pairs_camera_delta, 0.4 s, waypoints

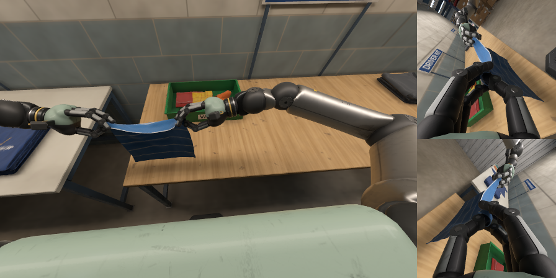R -87 -59 455, -96 23 18, -28 -89 -35, 0, tips 0 -1 143, 23 -5 144, 0 12 150, -23 -5 144. L -322 -46 447, 96 10 27, -19 92 33, 0, tips 0 3 145, 23 3 144, 0 -12 149, -23 5 144. Base. Head -5 55. Camera 657, 0 -57 -82

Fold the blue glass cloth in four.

R: position x=+0 y=+0 z=+0 thumb thumb_x=+0 thumb_y=+8 thumb_z=-4 index index_x=+0 index_y=+0 index_z=+0 middle middle_x=+0 middle_y=-16 middle_z=-7 ring ring_x=+0 ring_y=+0 ring_z=+0 | L: position x=+0 y=+0 z=+0 thumb thumb_x=+0 thumb_y=-10 thumb_z=-6 index index_x=+0 index_y=+0 index_z=+0 middle middle_x=+0 middle_y=+14 middle_z=-5 ring ring_x=+0 ring_y=+0 ring_z=+0 | base forward=+0 left=+0 turn_left=+0.0
